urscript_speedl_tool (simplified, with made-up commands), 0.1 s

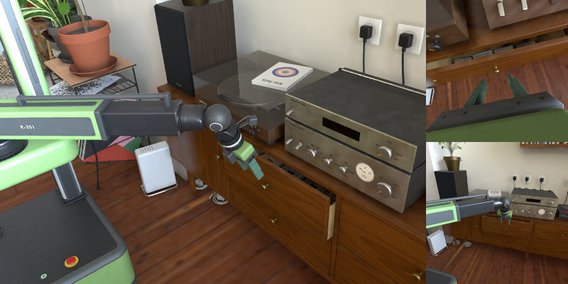R 46 746 995, 34 91 25, 59 0 -81, 55. Camera 920, -5 53 84, 99 10 0

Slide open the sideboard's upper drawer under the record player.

speedl(in_tool([-0.038, 0.000, 0.082, 0.00, 0.00, 0.00]), a=5)
rq_move(127)
